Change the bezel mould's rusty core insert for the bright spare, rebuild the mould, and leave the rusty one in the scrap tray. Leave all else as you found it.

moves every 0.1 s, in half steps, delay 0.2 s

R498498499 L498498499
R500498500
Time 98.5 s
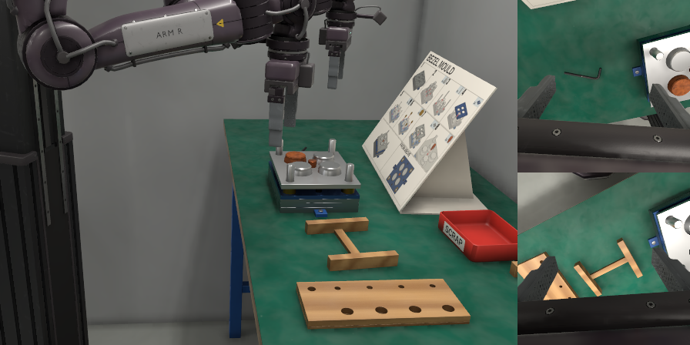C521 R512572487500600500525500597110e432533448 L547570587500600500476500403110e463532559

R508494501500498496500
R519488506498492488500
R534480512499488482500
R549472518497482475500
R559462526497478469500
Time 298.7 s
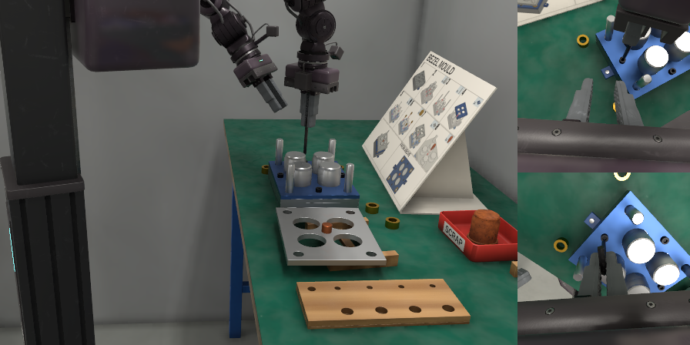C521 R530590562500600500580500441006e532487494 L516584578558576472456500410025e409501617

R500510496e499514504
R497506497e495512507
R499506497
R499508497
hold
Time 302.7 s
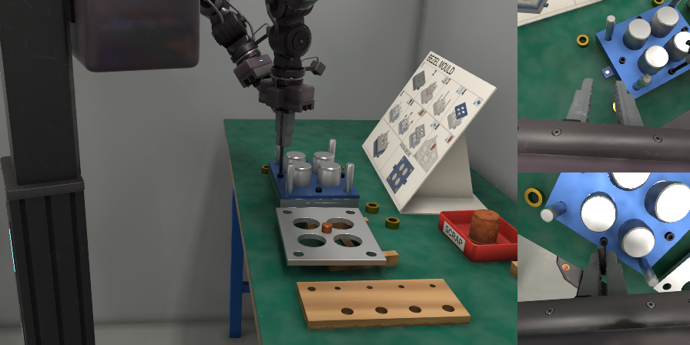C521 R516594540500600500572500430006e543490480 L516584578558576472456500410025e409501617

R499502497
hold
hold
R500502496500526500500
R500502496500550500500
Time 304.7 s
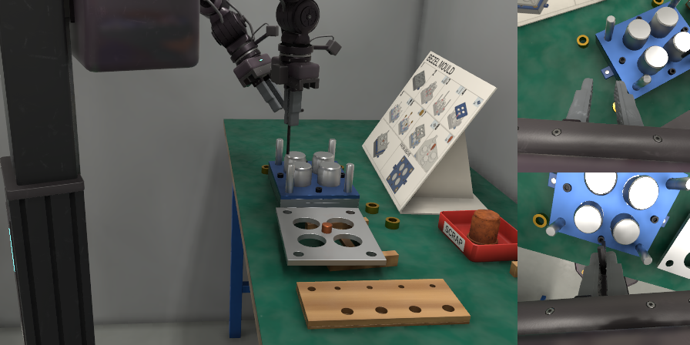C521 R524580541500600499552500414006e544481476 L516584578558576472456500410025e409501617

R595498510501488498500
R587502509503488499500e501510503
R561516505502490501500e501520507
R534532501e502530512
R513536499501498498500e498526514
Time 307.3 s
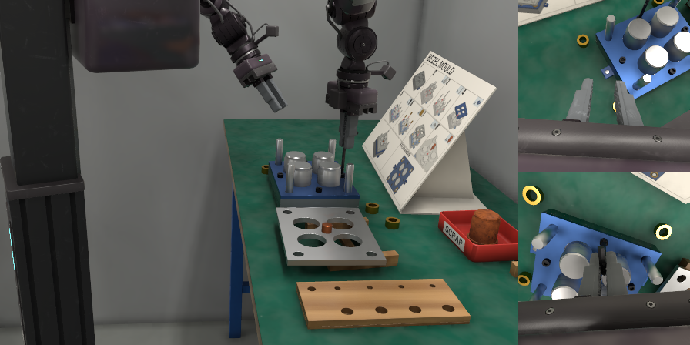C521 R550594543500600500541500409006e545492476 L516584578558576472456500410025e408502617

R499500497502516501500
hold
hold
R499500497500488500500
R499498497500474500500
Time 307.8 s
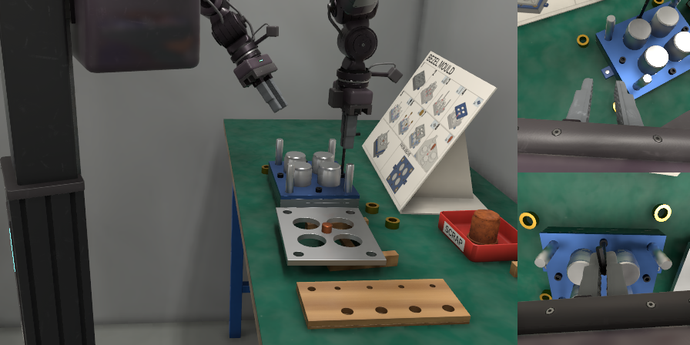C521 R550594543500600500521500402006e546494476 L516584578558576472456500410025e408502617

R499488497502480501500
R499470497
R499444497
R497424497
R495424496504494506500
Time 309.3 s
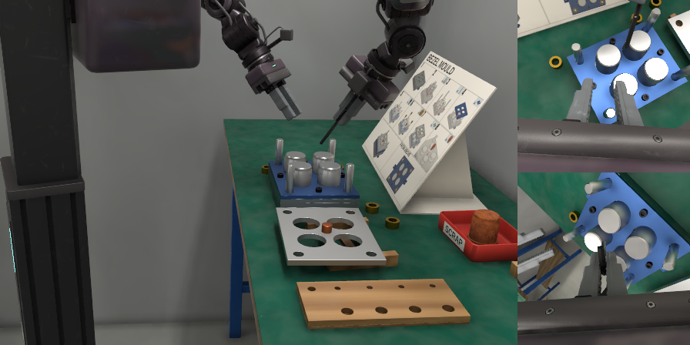C521 R543580540448580531561560449006e553495450 L525583554558576472456500410025e431506619

R491502490516484515500 L511496461
R493500495508492507500 L503496482e525496497
hold
R496498499
L500500500
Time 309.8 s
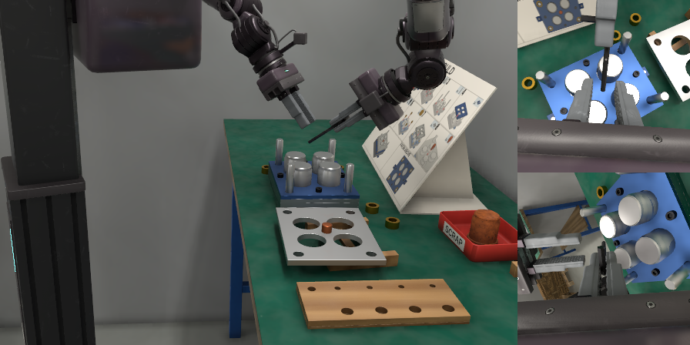C521 R541582538431564533558577472006e553499453 L529582542558577472456500410025e441507618

L501500498500500500491
L504506495
L509512495
L516518493
L518522492
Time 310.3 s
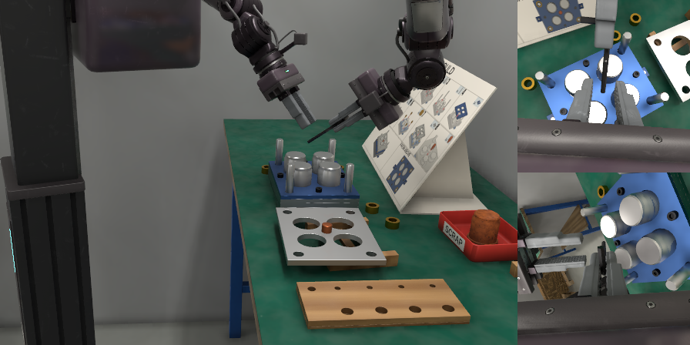C521 R541582538431564533558576472006e553499453 L530584542558577472456500410019e443508618

L516522491
L511516494
L504508495
hold
L499498497
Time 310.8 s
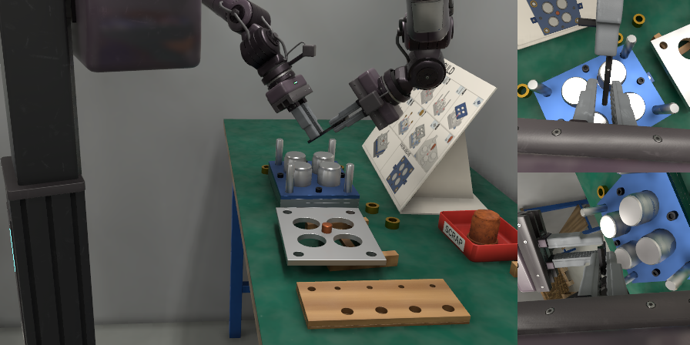C521 R541582538431564533558576472006e553499453 L534589541558577472456500410016e447511616

L499498497500500500484
hold
hold
hold
hold
hold
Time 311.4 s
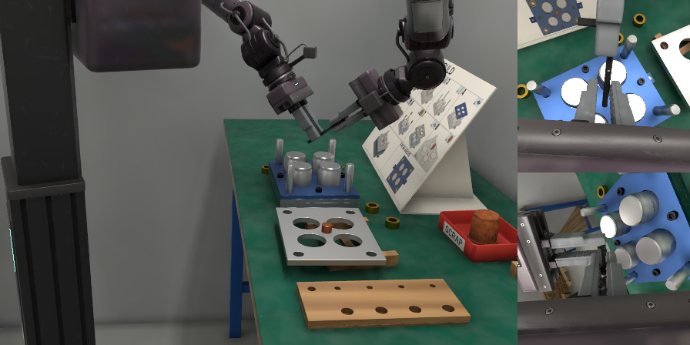C521 R541582538431565533558576472006e553499452 L534589540558576471456500410007e448511616

hold
hold
R497500497500498500519
hold
hold
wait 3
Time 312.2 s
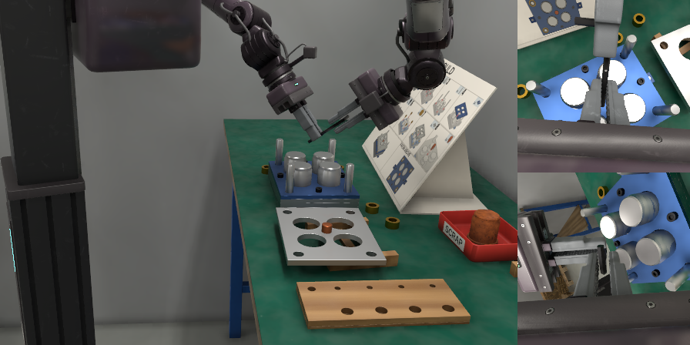C521 R541582538431564533558576473025e553499453 L534589541558577472456500410006e448511616

R502494494
R510486491
R522476487498502499516
R536466480496506499500
R534472479490518498500 L498498506504504501500
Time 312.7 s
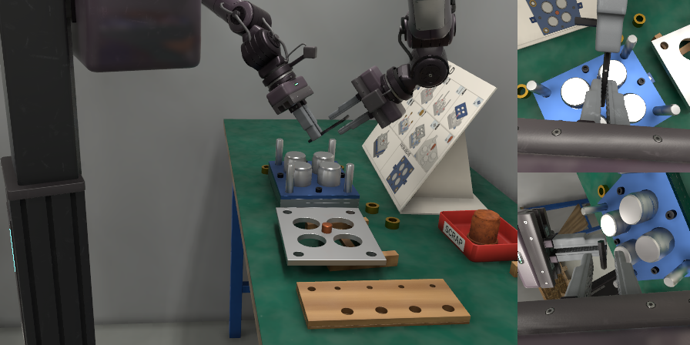C521 R544579537431565532558576472025e553497452 L534589541558577472456500410006e448511616

R519492484482532497500 L498498516507508503500
R505512487473546493500 L498500538513518505500
R501522487465558490500 L496502563520530510500
R501522487463564490500 L495502587526538515500
R502524486463566490500 L497502598530544516500e512458503
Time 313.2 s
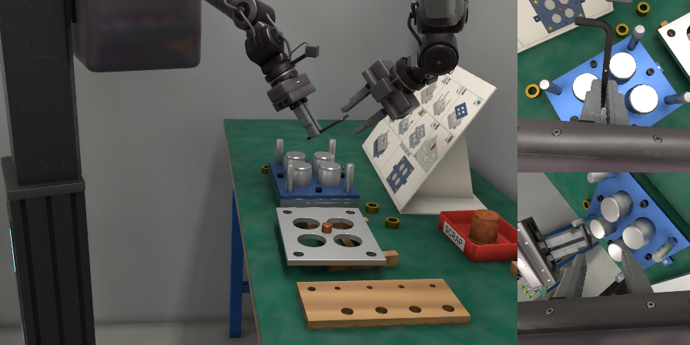C521 R549578533447575539546564439041e553497440 L534589549550582472444506417006e446507617

R502524484461568489500 L497502604532548517500e522458498
R501524481461568491500 L496504606532548517500e530464495
R501522481461568491500e503496520 L494506605533548515500
R501522481461566489500e503496536 L494510605533550515500
R500522478461566489500e502496548 L495520604532556517500
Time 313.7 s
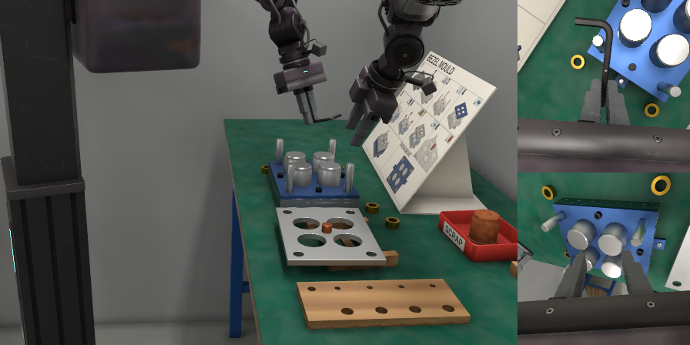C521 R550585528479592532498533405041e553499435 L534591578526595481413515453006e451497616

R499522476462566491500e501500556 L495536597528562516500
R500516478467560491500 L498550590523566513500
R497516481471550493500 L496566580520568515500
R497510486478536496500e496488552 L496570563514560512500
R498506488486522497500e496482537 L497570544512546509500e548544472
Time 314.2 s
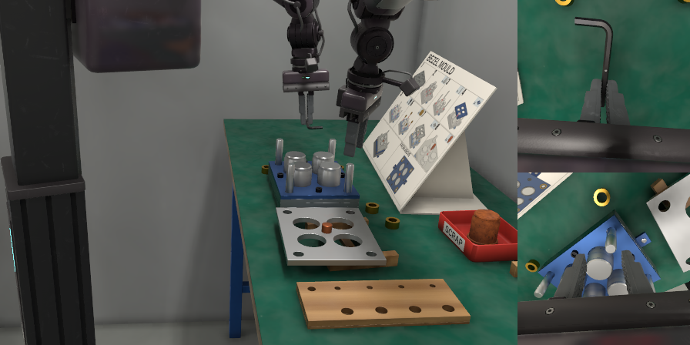C521 R550591523498600507447505416041e553499449 L533603604505600496401506513006e465495611

R499500493493512497500e497488523 L497560525507528505500e532548478
L497542507504512501500
R497498497 L498522499
R497500497500500500500 L497508497500500500500
hold
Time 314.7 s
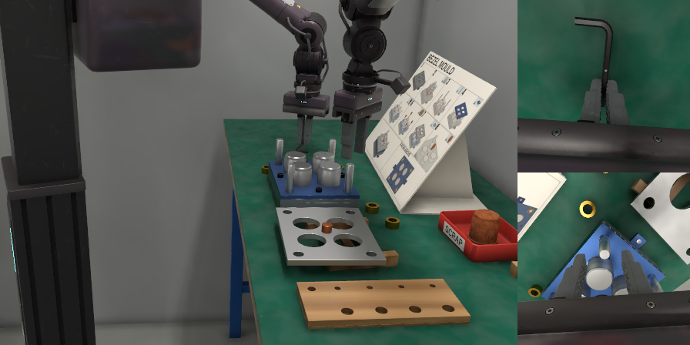C521 R550592522500600500437500422041e553496454 L533617611500600501407500536006e472503606

hold
hold
R499498497
hold
L497496497
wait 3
R503498493502502501500 L499504497
R509498488504506501500e503488488 L499512497
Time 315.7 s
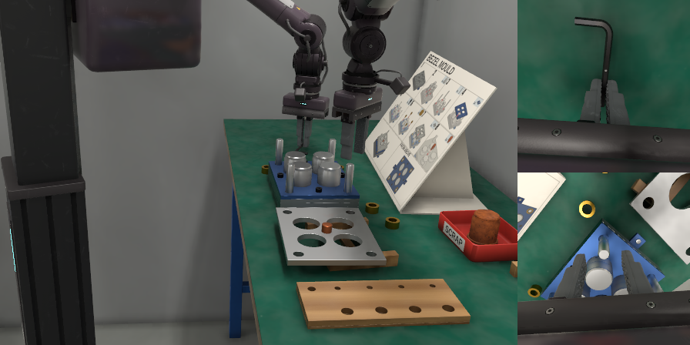C521 R550592522500600500437500422041e553496454 L533617611500600500407500536006e472503606

R516496481505510504500e500482483 L499516497
R526494472507516505500e503486465 L499514497500500500519
R535492462508522507500e503498449
R541488458510524508500e502506436 L501494498
R542490454512526509500e497508436 L497484497
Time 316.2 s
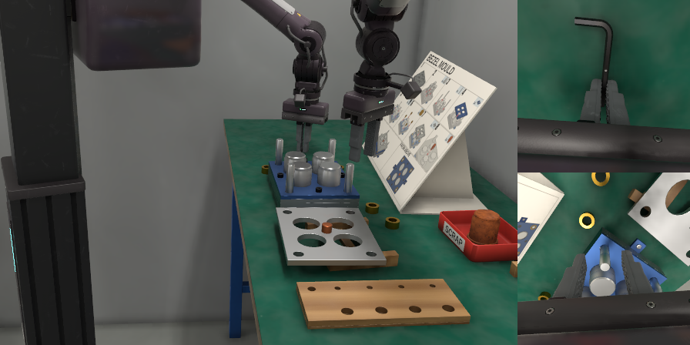C521 R556591517496600505428501430041e553493445 L533620611500600500407500536006e473505605

R544492455512526509500 L499470497
R542506459510526508500 L501462498
R535528462508522507500 L496466499
R522546477507514505500 L498466499
R512558487504508501500 L498462499
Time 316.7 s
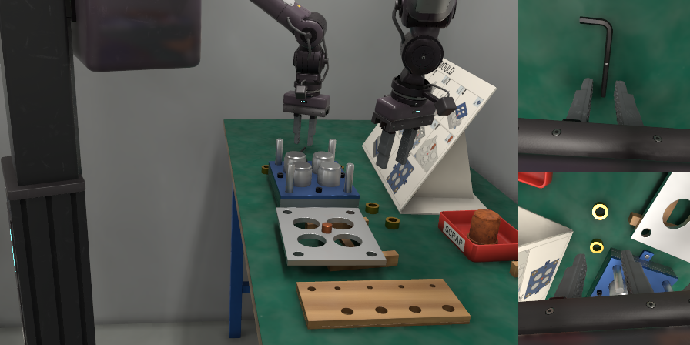C521 R567592505491598516414500449041e552496428 L533613610500600500407500536025e471502607

R502562494 L498442499
R496556499 L499420497500498500515
R496546499 L505410483498494499500
R498536499 L516414461496488500500
R499526497 L528442436490478503500
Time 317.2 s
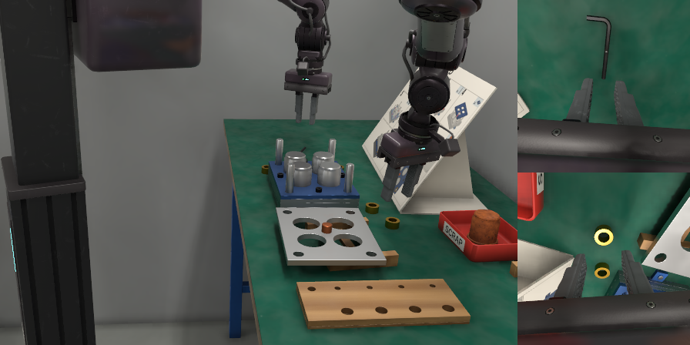C521 R569608504491598518412500452041e552504429 L534596609500600499406500534026e467493610

R499516497 L541472415486470503500e543502474
R500506500 L545490408484466502500e546510471
L546498406484464502500
L544504406486464503500
R496498499 L541514413487468501500
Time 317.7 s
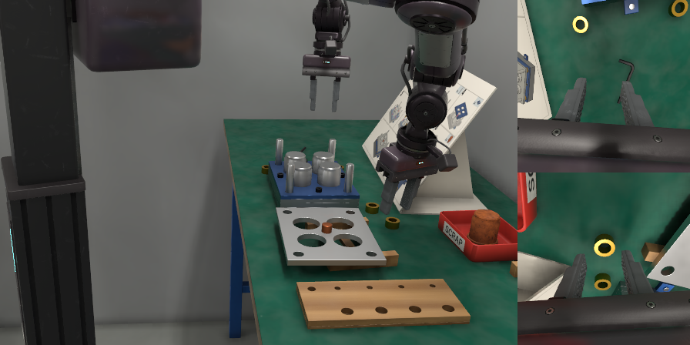C521 R569612504491598518412500452041e552506430 L545588587500599487400501507040e475492604

L528546442492480499500
L510578474496492499500
R498498499 L500588494498496499500
L497578501
L496556500
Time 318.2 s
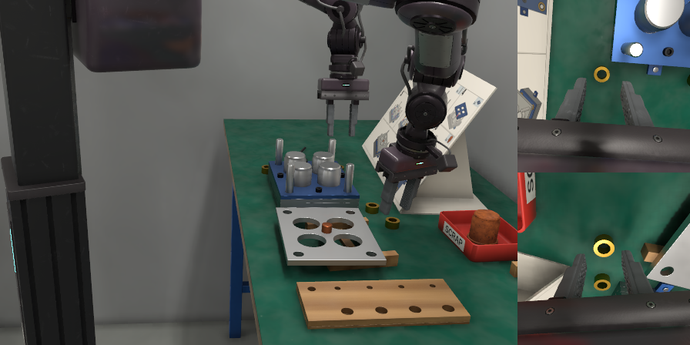C521 R569612503491598518412500452041e552506430 L551603574502598481401500489040e482504598

L496534500
L496516499
hold
L497498501
hold
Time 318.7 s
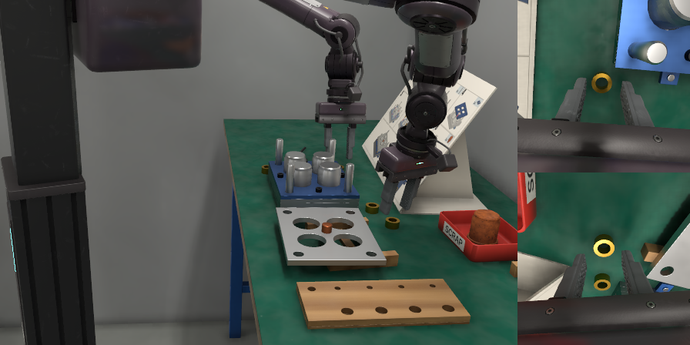C521 R569612503491598518412500452041e552506430 L551612574502598481401500489040e483509596

hold
hold
R497498501 L496498500
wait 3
R497514497 L499514502
R497530497e501512518 L501530503
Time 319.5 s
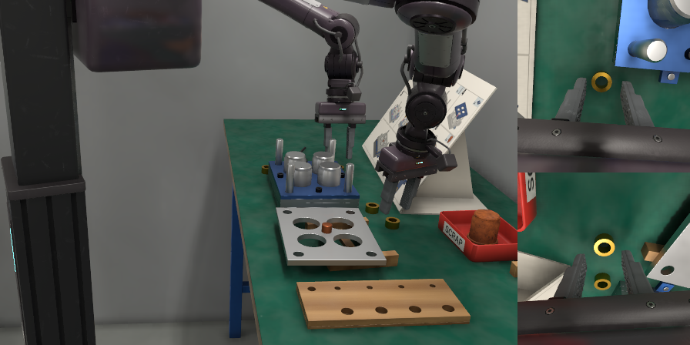C521 R569612504491598518412500452041e552506430 L551612574502598481401500489040e483509596

R499536497 L500534500
R500528500 L501528498
R498516499 L498516499
R496504499 L496504500
hold
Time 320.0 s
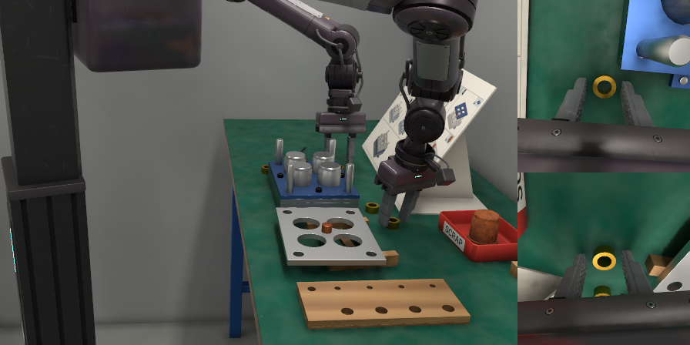C521 R569619503491598518412500452041e552510433 L552619575502598481401500489040e485514593

R498498499500500500482 L496498499500500500483
R498498499
hold
hold
hold
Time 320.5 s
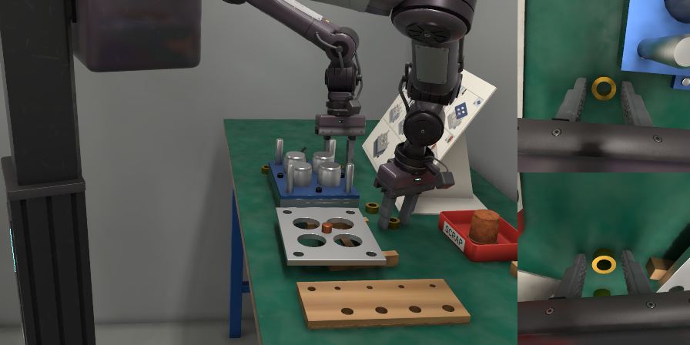C521 R569619503491598518412500452033e552510433 L552620575502598481401500489034e485514593

hold
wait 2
R498480499 L498490499
R497460501 L498480499
R497430501 L496464500
R496406500 L496450500e496468509
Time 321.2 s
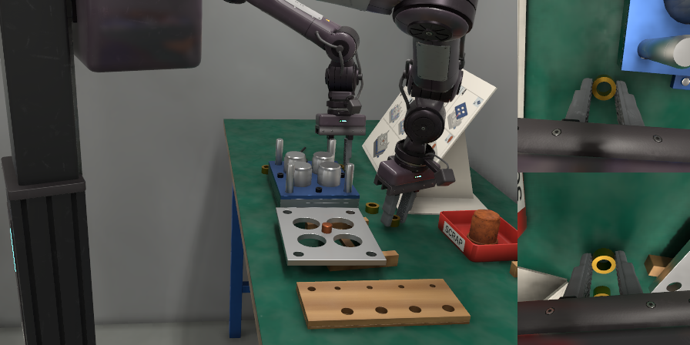C521 R569615503491598518412500452026e552508431 L552618575502598481401500489026e485513593

R494394500 L496436500
R484398502 L496430499
R451432515 L496428499
R416468527 L497428497
R399492531 L493436491500494500500
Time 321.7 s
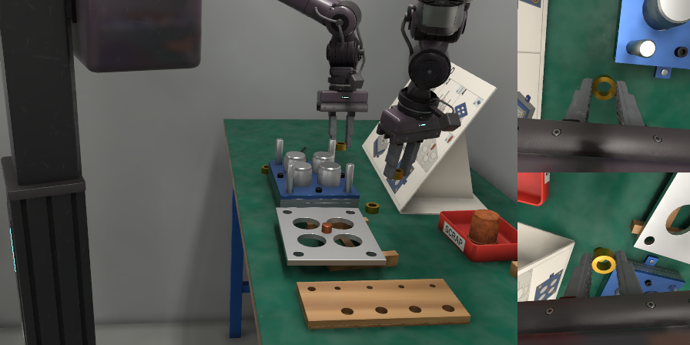C521 R564591505491598518412500452026e551498425 L552601575502598481401500489026e482503598

R396498534 L488448482500484500500
R394502533e509500542 L480472470500470500500
R394502533e509498553 L475492460500462500500
R397502532 L475502460498464499500
R403502528 L479502466498468499500
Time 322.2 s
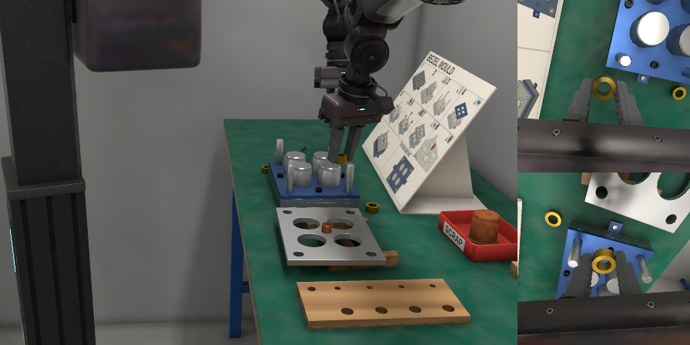C521 R536591514491598518412500452026e553498433 L548590568506598482405500470026e476499603

R425500521 L484502474499478502500
R452500513 L490502483499488502500
R476500506 L497500492500494500500
hold
hold
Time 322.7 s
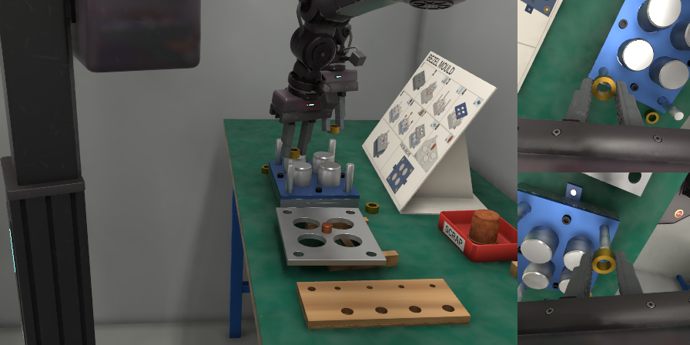C521 R519591520491598518412500452026e553501443 L545591563509598482412500453026e474502605

hold
hold
R501508498 L497506497
R501518498 L495516496e509504495
R499522497 L497522497e507506494
R499522497 L499522497e509510493
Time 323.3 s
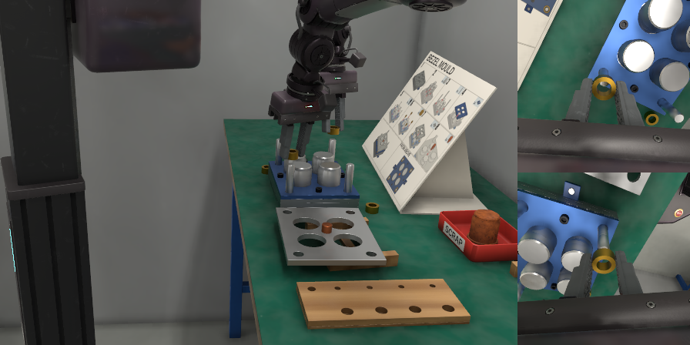C521 R519593520490598518412500452026e553502443 L545593563509598483412500453026e474502605

R498530499 L496532499
R498542499 L498542499
R499550497 L498550499
R499552497 L498550499
R498540499e497514514 L498540499
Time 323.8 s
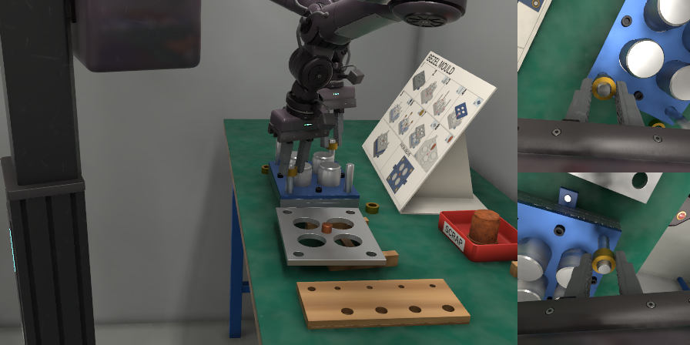C521 R520604520490598518412500452026e553508444 L545604563509598482412500453026e476507603

R498526499e498508510 L498526499
R498510499
hold
L498498499
hold
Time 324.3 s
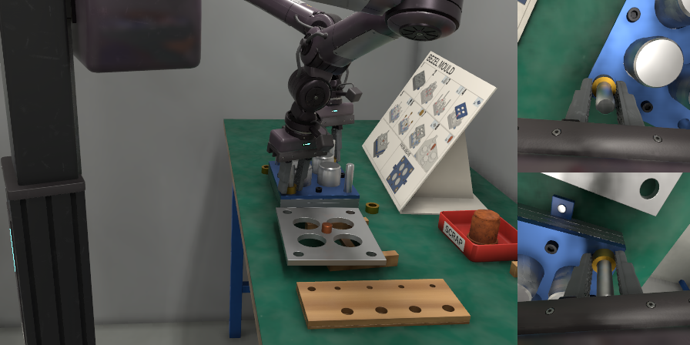C521 R519610520491598518412500452026e552511445 L545610563509598483412500453026e476510602

hold
hold
R498498499498500499514 L498498499500500500514
hold
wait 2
R499500497
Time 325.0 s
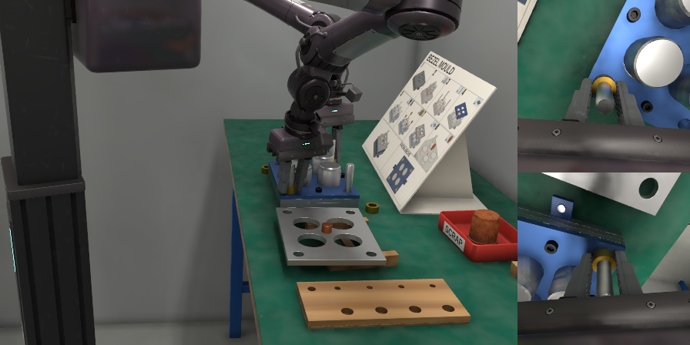C521 R519610520491598517412500452033e552511446 L545610563509598482412500453040e476511602

hold
R499492497 L498492499
R498476499 L498480499
R498452499 L499456497
R498426499 L499430497
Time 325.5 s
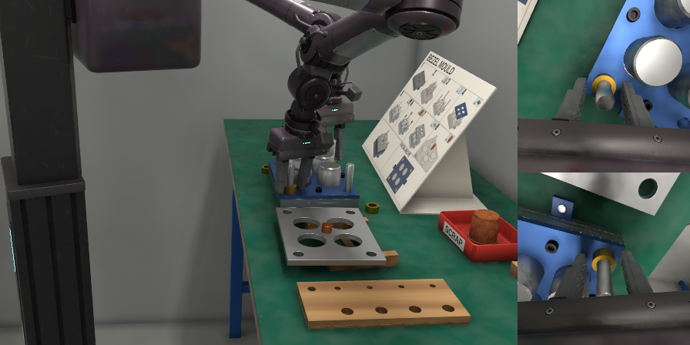C521 R519608520491598517412500452040e552510445 L545608563509598483412500453040e476510602

R511414500500496500500 L490416498500498500500e490456513
R532418500500490500500 L477414504500494500500
R558442502500484500500 L454434507500486500500
R585474504500478500500e502470486 L424468513500476500500
R600494503500474500500e500478494 L406494518500470500500
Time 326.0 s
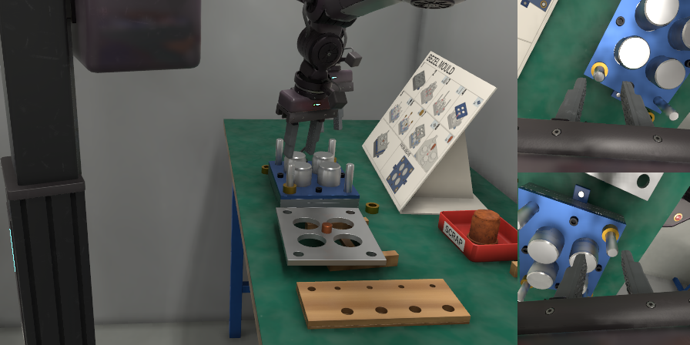C521 R527588520490598517416500446040e553499441 L540588564511598483415500448040e469500608

R604498503500472500500e501482503 L402500519499470502500
R603500502500472500500 L403504517499470502500
R601502502500472500500 L405510516500472500500
R582526500500478500500 L424534513502478501500
R551562501501486498500 L458568507502488501500
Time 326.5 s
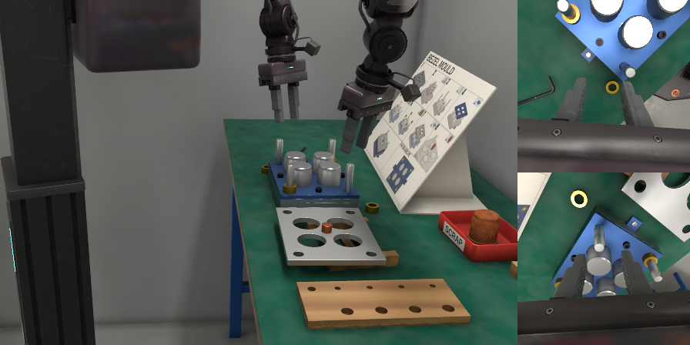C521 R555588520485598513432499426040e553494442 L514589569515598487433500426040e444501618

R524588499501494498500 L487586501499496502500
R508590497 L498582499e517530494
R500574496 L499564497e517522494
R497548497 L497542497501500498500e515512495
R496526499 L497522497e508512497
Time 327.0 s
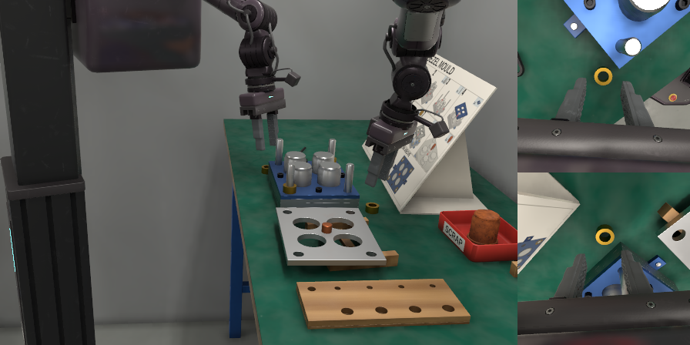C521 R562608521484598512437499422040e553504449 L509609570515598487437500422040e443509618

L498506499e505506498
hold
R499498497 L501498498
hold
hold
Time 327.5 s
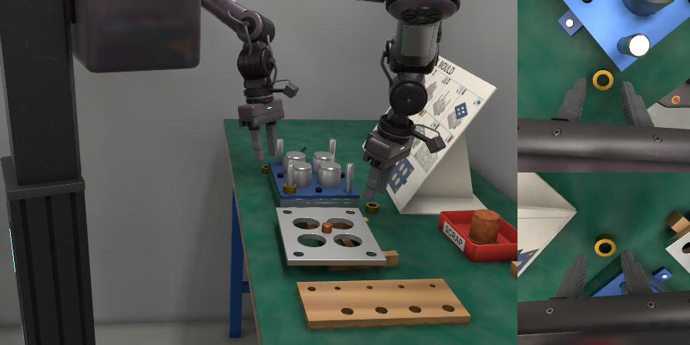C521 R562612521485598512437500422040e553506450 L509612570515598488437500422040e443510617

hold
L500498496
R500498496
hold
R499500497
hold
R496502499 L498502499
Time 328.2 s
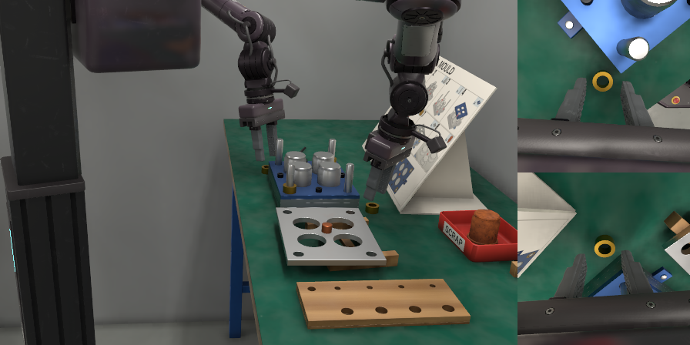C521 R562612520485598512437500422040e553506450 L509612570515598488437500422040e444510617

R497514497 L500516500
R497528497 L500528500
R497534497 L500534500
R497530497 L501530498
R499516497 L499518497
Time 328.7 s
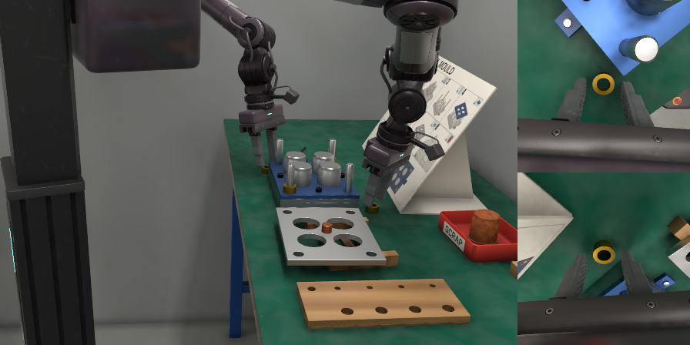C521 R562617520485598512437500422040e552509451 L509617570515598488437500422040e445512616

R499504497
hold
R499498497500500500483 L498498499500500500483
R499498497 L498498499
hold
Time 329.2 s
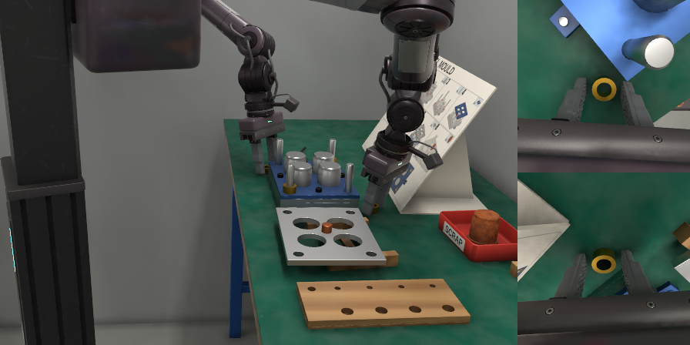C521 R562619520485598512437500422040e552511452 L509620570515598487437500422040e445514616

hold
hold
hold
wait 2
R499484497e501488503 L499484497
R499464497e503476497 L499464497
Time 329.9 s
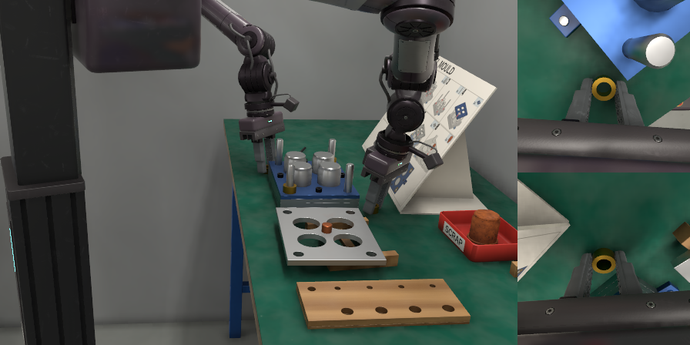C521 R562620520485598512437500422026e552511452 L509620570515598487437500422026e445514616

R498434499e506466490 L499436497
R498412499e506452485 L499414497
R498400499 L499402497
R491402501 L503404493
R464430505 L516430470
